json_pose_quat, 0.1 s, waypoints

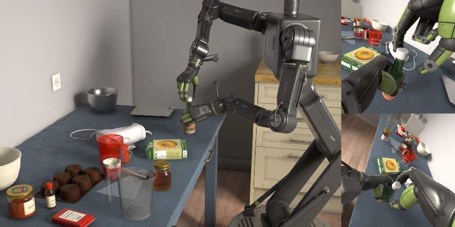R 452 -20 196, -2 -1 -100, 65 76 -2, 55, tips 15 12 124, 24 82 125, 7 82 125, -10 40 66, -22 40 59. L 469 -27 104, 52 -66 -54, -81 -58 -7, 29, tips 19 -20 123, 16 -62 124, 3 -66 125, -13 -69 121, -30 -63 109. Camera 588 2037 753, -2 -96 -29, -100 3 -1
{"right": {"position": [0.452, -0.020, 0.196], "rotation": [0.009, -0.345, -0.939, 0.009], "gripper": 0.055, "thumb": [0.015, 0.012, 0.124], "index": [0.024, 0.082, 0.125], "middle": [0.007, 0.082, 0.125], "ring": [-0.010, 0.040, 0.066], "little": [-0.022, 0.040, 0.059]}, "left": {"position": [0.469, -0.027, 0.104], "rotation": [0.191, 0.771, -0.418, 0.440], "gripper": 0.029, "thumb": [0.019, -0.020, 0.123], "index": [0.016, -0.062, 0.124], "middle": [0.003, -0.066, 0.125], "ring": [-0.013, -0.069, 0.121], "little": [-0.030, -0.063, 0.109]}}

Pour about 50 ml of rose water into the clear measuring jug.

{"right": {"position": [0.456, -0.018, 0.198], "rotation": [0.007, -0.230, -0.973, 0.003], "gripper": 0.056, "thumb": [0.015, 0.011, 0.124], "middle": [0.007, 0.081, 0.125]}, "left": {"position": [0.469, -0.026, 0.105], "rotation": [0.194, 0.772, -0.416, 0.440], "gripper": 0.014, "thumb": [0.020, -0.063, 0.107], "index": [0.020, -0.038, 0.115], "middle": [0.004, -0.055, 0.121], "ring": [-0.012, -0.065, 0.120], "little": [-0.028, -0.062, 0.109]}}
